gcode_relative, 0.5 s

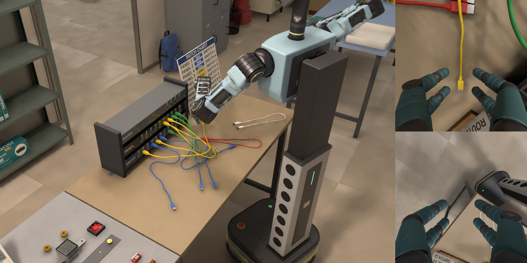R 269 -422 229, 0 0 -100, -81 59 0, 44, tips 19 -30 131, 19 30 131, -19 30 131, -19 -30 131. L 436 166 45, 0 1 -100, 56 83 1, 38, tips 19 27 131, 19 -27 131, -19 -28 131, -19 27 131. Base. Camera -889 1259 1219, 63 -50 -59, -62 -78 0

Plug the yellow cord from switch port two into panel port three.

T1 G91 G1 X0.0 Y0.0 Z0.0 A0.0 B0.0 C0.0 S44.9
T2 G91 G1 X0.5 Y-1.2 Z-18.5 A0.0 B0.0 C0.0 S30.0
T2 M100 (thumb) 0.0 -3.9 0.0
T2 M100 (index) 0.0 4.3 -0.4
T2 M100 (middle) 0.0 4.9 -1.1
T2 M100 (ring) 0.0 -5.9 0.0
